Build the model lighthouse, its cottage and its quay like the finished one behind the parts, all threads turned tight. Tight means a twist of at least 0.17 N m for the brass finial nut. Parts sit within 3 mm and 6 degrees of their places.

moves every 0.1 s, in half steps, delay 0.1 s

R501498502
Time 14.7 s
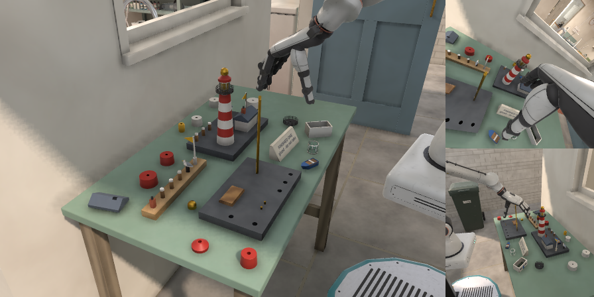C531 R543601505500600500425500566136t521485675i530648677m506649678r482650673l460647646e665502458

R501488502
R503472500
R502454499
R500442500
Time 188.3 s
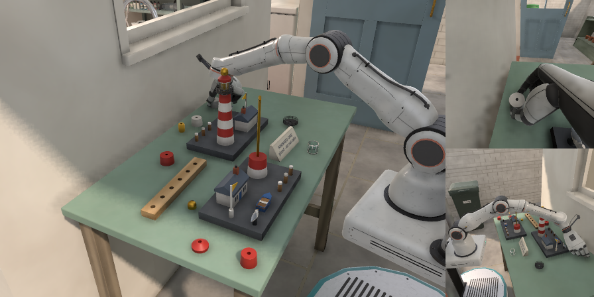C531 R491656619458583536566500575024t521534677i522598678m509561597r486557587l471557578e571573502

R502494499m500500496r499501496l500501497
R502476499
R503452497m500501497r500501496l500501497
R509428486503502500500
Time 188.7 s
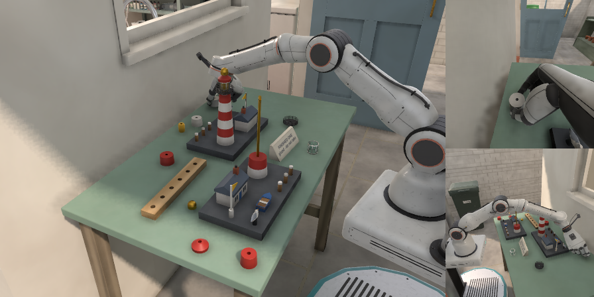C531 R491653619458583536566500575024t521534677i521597678m509561593r486558583l470558575e572572502

R516416473503504500500m500502498r500502498l500501498
R523412456502508499500
R531418441500512497500m500502498r499502499
R537426430500514494500
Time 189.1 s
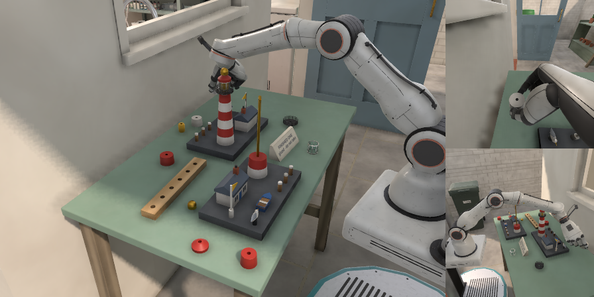C531 R495636612460583539569499572025t521534677i521597678m509563590r486560580l469559573e576562496

R540434425498516491500
R542440420498516491500
R543446419498516491500
R544450416498516491500
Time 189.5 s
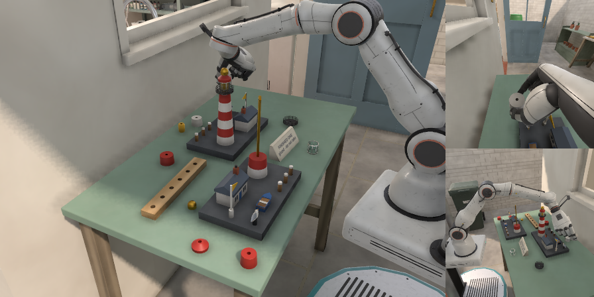C531 R504622596468584544577496564026t521534677i521597678m509564589r485560580l469559573e582549485

R544452414498518491500
R542454412499518493500
R541454411499516493500
R538454410499514493500
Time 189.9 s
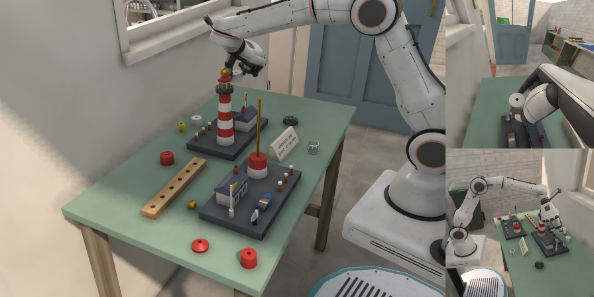C531 R513612577478586547584492554026t521534677i521597678m509564589r485560580l469559573e588541475

R534454409499514496500
R530454407500514497500
R527454407502514499500
R525454404502512499500
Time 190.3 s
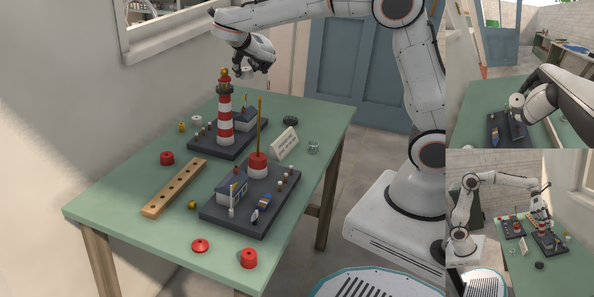C531 R521602558484585549588490546026t521534677i521597678m509564589r485560580l469559573e595535466

R520456405501512502500
R517456405501512504500
R513454403501510504500
R510454403500510506500
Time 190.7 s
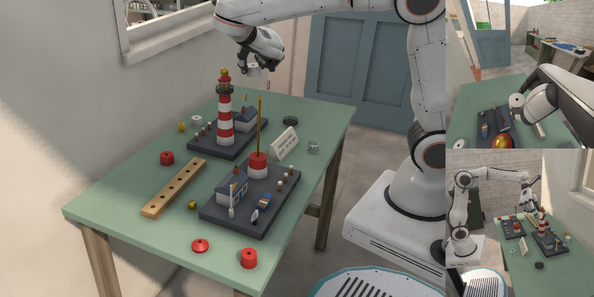C531 R525593537485584552592492538026t521534677i521597678m509564589r485560580l469559573e602531458

R506456401499510508500
R503456401499508511500
R501456401498508513500
R499460402498508513500
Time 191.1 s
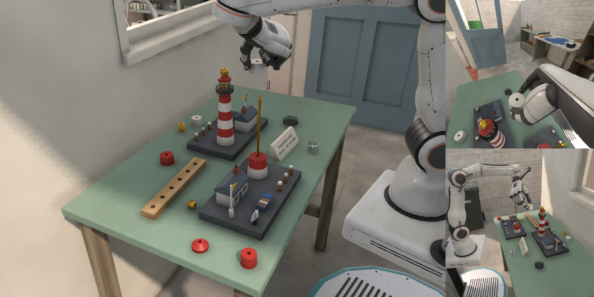C531 R525583516482582554594499533026t521534677i521597678m509564589r485560580l469559573e608529453

R498464401498506513500
R501474398496502511500
R501486398495496507500
R499512411497492497500
